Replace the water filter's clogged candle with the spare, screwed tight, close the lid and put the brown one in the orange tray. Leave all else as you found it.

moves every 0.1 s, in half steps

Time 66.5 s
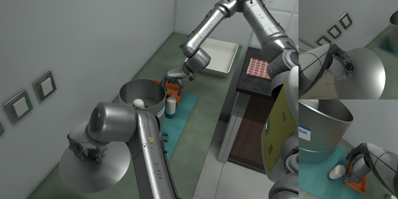C541 R529689480501600500409501541055t513515634i526587636m507587635r489544571e603586516 L459641351500600500583500444022t515470634i525432635m507432636r489437631e519612259

Lt498482495
Lt498482495
Lt498482495
R502500501t500501500i500499500m500499500 Lt498482495
R503514499t500504500i500498500m500498500 Lt498482495
R503534497t500501500i500499500m500499500 Lt498482495
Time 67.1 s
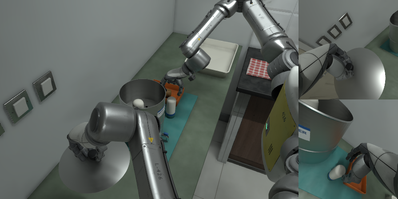C541 R529690480500600500409500541054t513516634i526586636m507586635r489544571e603586517 L459641351500600500583500444022t515470634i525432635m507432636r489437631e519612259

R503546497t500502500i500499500m500499500 Lt498482495
R503546499t500508499i500495499m500496499r500500499 Lt498482495
R502540501t500501500i500499500m500499500r500500501 Lt498482495
R503532499t500506499i500496499m500496499r500500499 Lt498482495
R503518499t501516497i499492499m500492498r500500498 Lt498482495
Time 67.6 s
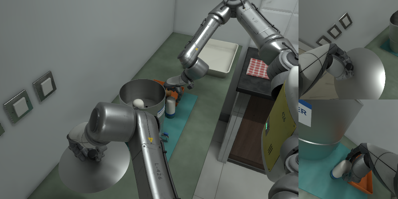C541 R529702480501600500409501541047t514520634i526583635m507583635r489544571e596593517 L459641351500600500583500444022t515470634i525432635m507432636r489437631e519612259

R503506499t503530492i499485497m499485496r500500497 Lt498482495
Rt503536488i498481496m499484495r500500497 Lt498482495
Rt503535489r500500497 Lt498482495
Rt503536488i498479495m500484495r500500497 Lt498482495
Rt503536487r500500497 Lt498482495
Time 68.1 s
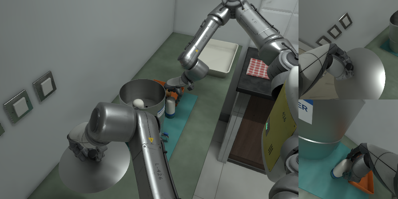C541 R529702479501600500409501541039t514524633i526581635m506578634r489544566e596593517 L459641351500600500583500444022t515470634i525432635m507432636r489437631e519612259

Rt503537487r500501497 Lt498482495
Rt503537487r500501497 Lt498482495
R502498501t503537487r500501497 Lt498482495
R502484501499502502500t503537487e500488496 Lt498482495
R503462499499506502500t503535488i497480496r500501498 Lt498482495
